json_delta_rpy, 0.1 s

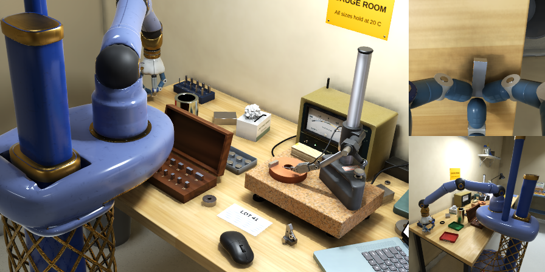R 522 404 16, 0 0 -100, 53 85 0, 8, tips 0 -13 132, 11 8 133, -8 4 130. Base. Camera -779 -1092 942, 64 60 -48, 70 -71 3

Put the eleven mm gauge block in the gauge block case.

{"arm": {"position": {"x": -0.3, "y": -7.1, "z": 8.5}, "rotation": {"roll": 0.0, "pitch": 0.0, "yaw": 0.5}, "grip": 0.00, "index": {"index_x": 1.1, "index_y": -1.2, "index_z": 0.0}}}
